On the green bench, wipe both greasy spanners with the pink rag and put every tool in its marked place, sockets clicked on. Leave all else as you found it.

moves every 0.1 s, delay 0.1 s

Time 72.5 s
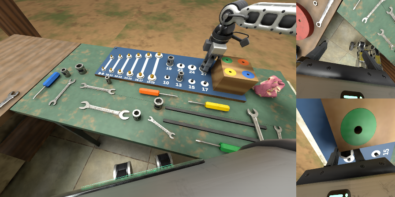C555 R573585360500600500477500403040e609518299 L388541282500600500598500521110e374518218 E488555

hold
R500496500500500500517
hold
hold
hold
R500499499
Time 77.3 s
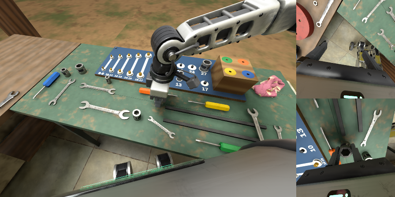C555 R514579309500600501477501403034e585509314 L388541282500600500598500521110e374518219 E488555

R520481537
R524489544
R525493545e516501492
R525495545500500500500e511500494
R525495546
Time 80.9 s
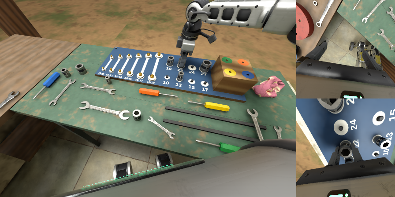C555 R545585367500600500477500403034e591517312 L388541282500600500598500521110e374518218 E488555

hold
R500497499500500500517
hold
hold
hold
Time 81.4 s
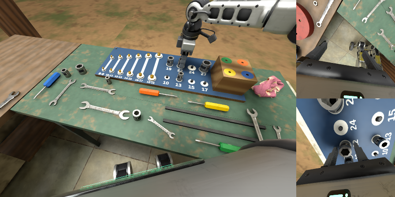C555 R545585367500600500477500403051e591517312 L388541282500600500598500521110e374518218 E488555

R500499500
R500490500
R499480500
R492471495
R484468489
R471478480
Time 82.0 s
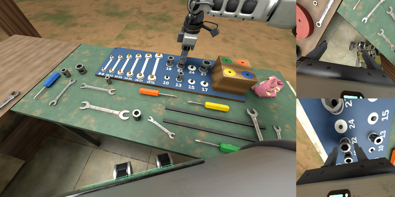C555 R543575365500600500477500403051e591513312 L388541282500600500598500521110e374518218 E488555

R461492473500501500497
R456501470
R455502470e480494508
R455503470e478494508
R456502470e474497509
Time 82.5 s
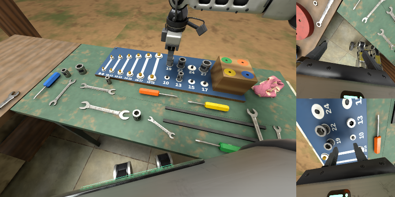C555 R522572351500600501476501403048e582510315 L388541282500600500598500521110e374518218 E488555

R456502470e473497508
R455502470499500500497
R455502470
R456503470
R456502470
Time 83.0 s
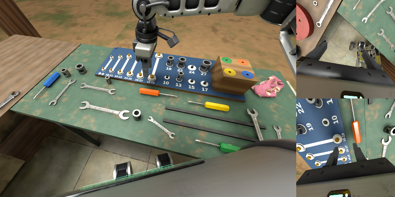C555 R498573335500600500476500403045e565508319 L388541282500600500598500521110e374518218 E488555

R455502470
R455502470
R456502470500500501497
R456501470
R456502470500500500497
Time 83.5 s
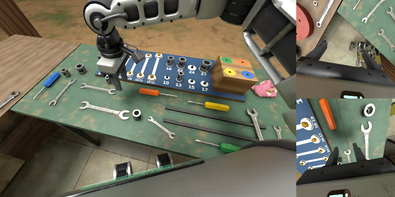C555 R474574318500600500476500403042e543509318 L388541282500600500598500521110e374518218 E488555

R456503470
R459505472
R473511482
R488516493
R497512499
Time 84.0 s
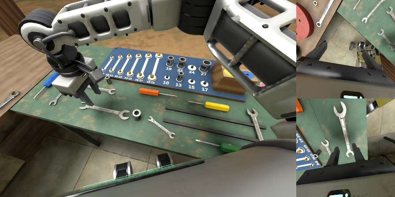C555 R455577306501600500476500403040e525512313 L388541282500600500598500521110e374518219 E488555

R500505500
hold
hold
hold
hold
R508507498e507499503
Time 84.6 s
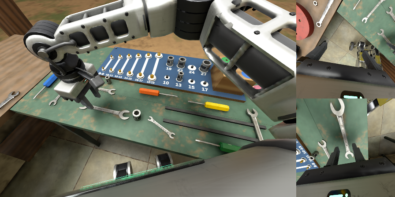C555 R454580305500600500476500403040e525513313 L388541282500600500598500521110e374518218 E488555

R514516496e511501505
R513525496
R508530497
R504523498
R502512500
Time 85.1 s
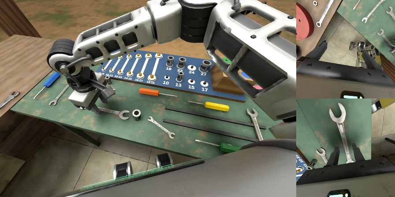C555 R459591304500600500476500403040e528517315 L388541282500600500598500521110e374518218 E488555

R500505500
hold
R500501500500501500460
hold
hold
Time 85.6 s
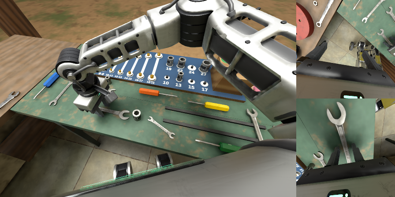C555 R459592304500600500475500403013e528518315 L388541282500600500598500521110e374518218 E488555

hold
R500499500
R500491500
R500479501501499500500
R502466503500497500500
R506460507500495500500
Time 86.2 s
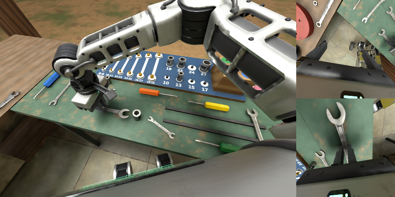C555 R460587304500600500476500403013e529513315 L388541282500600500598500521110e374518218 E488555

R513466515500489500500
R519478522500484500500
R522489526500482500500
R523496527500481500500
R523500527500481500500
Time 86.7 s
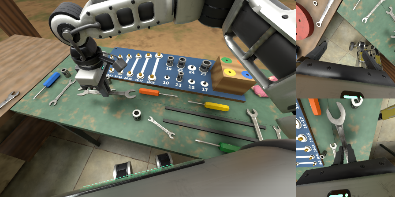C555 R468574314500600500501500400013e541509318 L388541282500600500598500521110e374518218 E488555

R523501526500481499500
R522500526500481499500
R522499527500481500500
R522499527500481500500
R523500527500481500500
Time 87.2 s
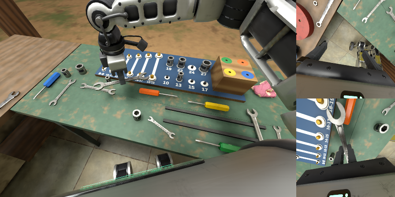C555 R481574329500600500536500407013e553511320 L388541282500600500598500521110e374518218 E488555

R522500526500480500500
R522499526501480500500
R522499526501481499500
R523499527500481499500
R523500527500481500500
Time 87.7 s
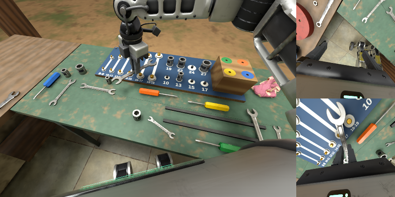C555 R493574343500600500567500425013e561513320 L388541282500600500598500521110e374518218 E488555

R523499527500481500500
R522499526500481500500
R521499526500480500500
R522500526501480500500
R522501526501481500500
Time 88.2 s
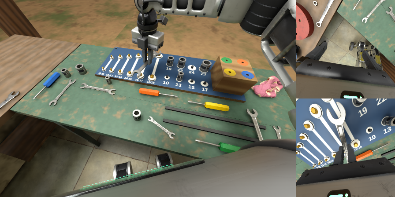C555 R505574357500600500589500454013e567515320 L388541282500600500598500521110e374518218 E488555

R520506523500483500500
R516513519500486499500
R509518511500492499500
R503517504
R500510501
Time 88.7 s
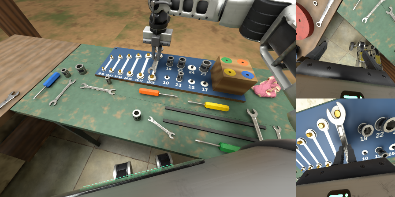C555 R513580366500600500597500476013e567519320 L388541282500600500598500521110e374518218 E488555

R500503500
hold
hold
R500503500
R500506500
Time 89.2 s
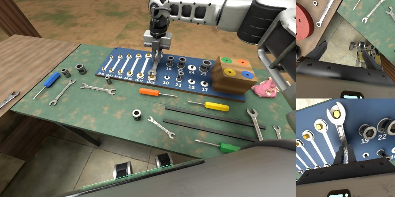C555 R513582367500600500597500476013e567520320 L388541282500600500598500521110e374518218 E488555

R500508500500499501500
R500508500
R500508500500500500500
R500507500
R500504500
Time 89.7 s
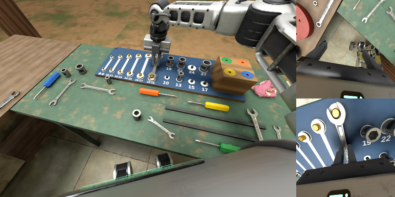C555 R513587367500600500597500476013e567522320 L388541282500600500598500521110e374518218 E488555

hold
hold
R500500500500500500517
hold
hold
hold
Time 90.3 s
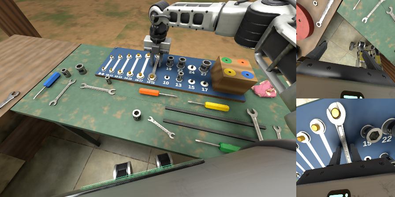C555 R513587367500600500597500476030e567522320 L388541282500600500598500521110e374518218 E488555

R500495499
R500486499
R491480496500500500503
R475480489e486487501
R461486482500500500505
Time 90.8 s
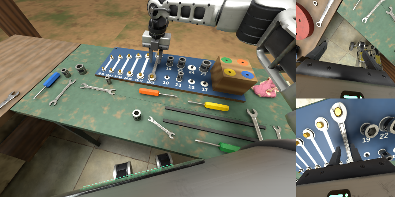C555 R508580364500600500597500476033e565519320 L388541282500600500598500521110e374518218 E488555

R454493478
R451498477500500500503
R450499477
R450500477
R451500477
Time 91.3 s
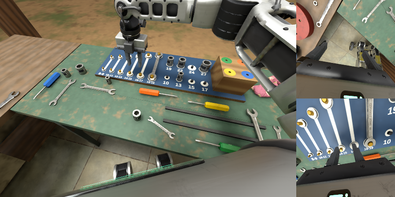C555 R482578352500600500597500476039e547518320 L388541282500600500598500521110e374518218 E488555

R451500477500500500506
R451500477
R458500480
R469500485
R482500491
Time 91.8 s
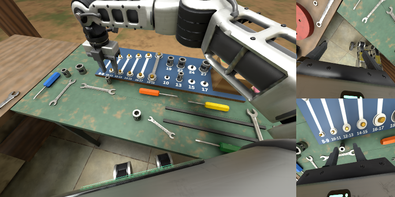C555 R459578342500600500597500476045e526519314 L388541282500600500598500521110e374518218 E488555

hold
R499500500
hold
hold
R500507500
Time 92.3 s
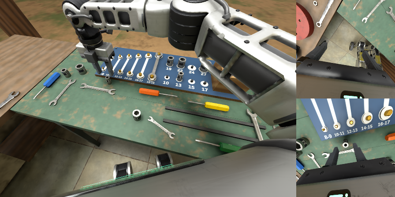C555 R457578341500600500597500476045e524519313 L388541282500600500598500521110e374518218 E488555

R500514500
R500520501
R500523501
R500519500
R500511500
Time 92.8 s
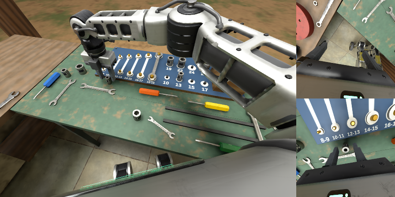C555 R457588341500600500597500476045e524524313 L388541282500600500598500521110e374518218 E488555

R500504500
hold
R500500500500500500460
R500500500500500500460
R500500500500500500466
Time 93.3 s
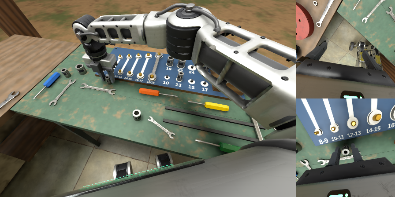C555 R457589341500600500597500476019e523525313 L388541282500600500598500521110e374518218 E488555

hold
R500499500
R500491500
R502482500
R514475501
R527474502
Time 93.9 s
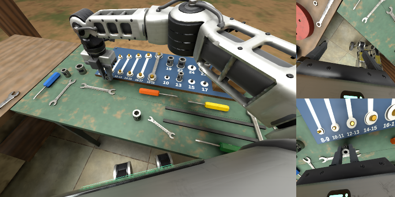C555 R460582341500600500597500476020e527521315 L388541282500600500598500521110e374518218 E488555

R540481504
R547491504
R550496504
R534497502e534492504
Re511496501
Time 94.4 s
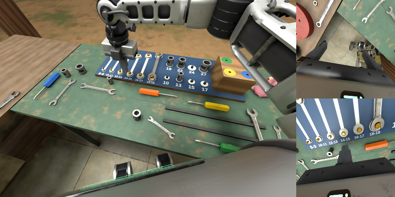C555 R481576343499600501597501476000e550515320 L388541282500600500598500521110e373518218 E488555

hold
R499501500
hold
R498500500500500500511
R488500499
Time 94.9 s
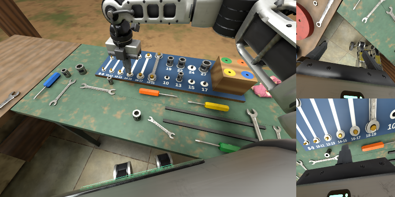C555 R482577343500600500597500476011e550516320 L388542282500600500598500521110e374518218 E488555

R476502497500500500524
R462504496
R455504495500500500511
R460503496
R472502497
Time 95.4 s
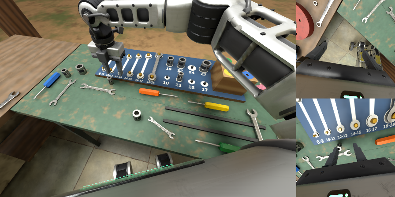C555 R463578341500600500597500476046e531518316 L388542282500600500598500521110e374518218 E488555

R486501499
hold
hold
R501501500
R500506500
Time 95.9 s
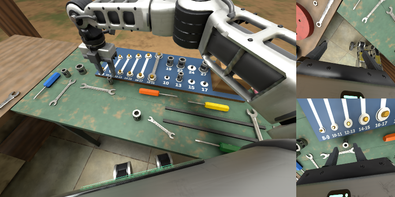C555 R460579340500600500597500476046e527519315 L388542282500600500598500521110e374518218 E488555

R500513500
R500520500
R500523500
R499518500
R499511500
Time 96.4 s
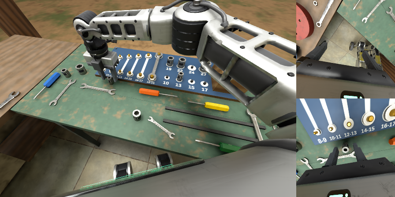C555 R459588340500600500597500476046e526524314 L388542282500600500598500521110e374518218 E488555

hold
hold
R500500500500500500460
R500500500500500500460
R500500500500500500465
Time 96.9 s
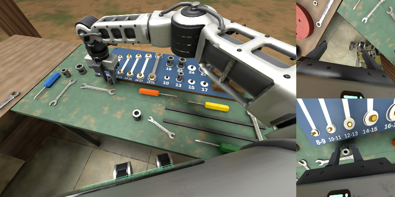C555 R459589340500600500597500476019e526524314 L388542282500600500598500521110e374518218 E488555

hold
R500498500
R500490500
R502479501
R509469501
R518465501
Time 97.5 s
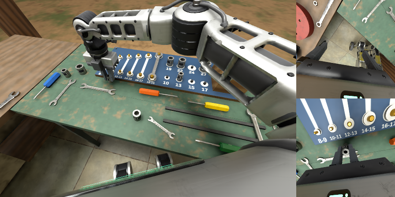C555 R460583340500600500597500476019e528520315 L388542282500600500598500521110e374518218 E488555

R534475503
R548491504
R555500505
R555503505
R555503505
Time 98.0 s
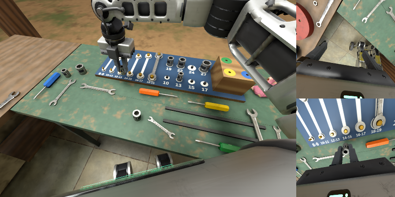C555 R482575342500600500597501476019e554515321 L388542282500600500598500521110e374518218 E488555

R555504505
R555504505e549499494
R555503504e548497490
R554502504
R551504504
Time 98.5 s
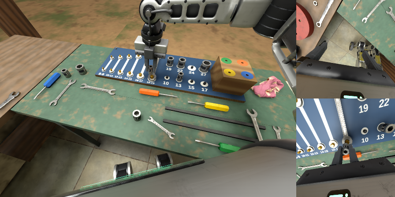C555 R512577345500600500597501476019e581515317 L388542282500600500598500521110e374518218 E488555

R537508503
R521512502
R508508501
hold
R500500500
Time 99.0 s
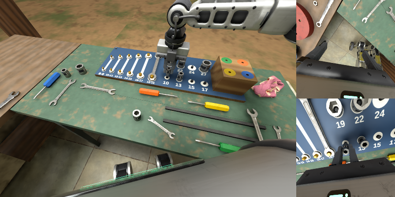C555 R526581346500600500597500476019e589517313 L388541282500600500598500521110e374518218 E488555

hold
hold
R499503500
R499506501
R500508501
R500509500
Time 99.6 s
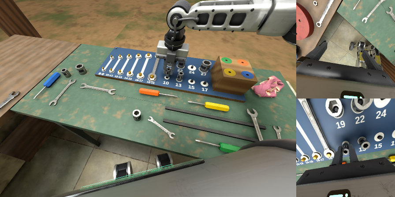C555 R525583346500600500597500476019e589518313 L388541282500600500598500521110e374518218 E488555

R500510500
R500514500
R500517500
R500519500
R500520500
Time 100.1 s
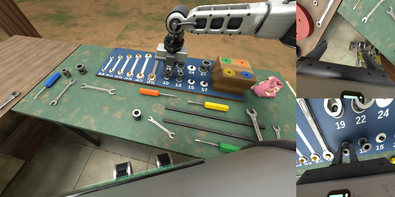C555 R525586347500600501597500476019e589520314 L388542282500600500598500521110e374518219 E488555

hold
R501507500
R501498500
R500496500
R500496500
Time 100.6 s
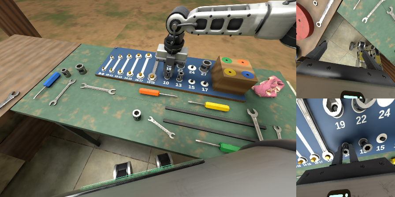C555 R526585346500600500597500476019e589519313 L388541282500600500598500521110e374518218 E488555

hold
hold
R500496500500500500517
hold
hold
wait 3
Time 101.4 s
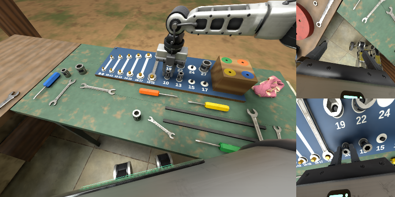C555 R525584346500600501597500476036e589519314 L388541282500600500598500521110e374518218 E488555

R501500499
R500491499
R498480498
R491471494500501500500
R482469486500503500504
